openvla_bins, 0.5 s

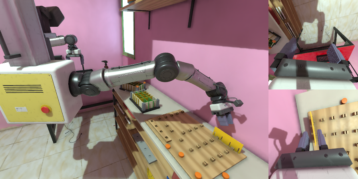R 471 168 647, 23 96 -14, -92 17 -36, 26. L -468 -214 1013, 1 91 41, -100 1 0, 94. Base. Camera 557, -1 -91 -41

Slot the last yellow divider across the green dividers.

130 141 132 129 127 127 71 128 128 128 128 128 128 255 128 128 128
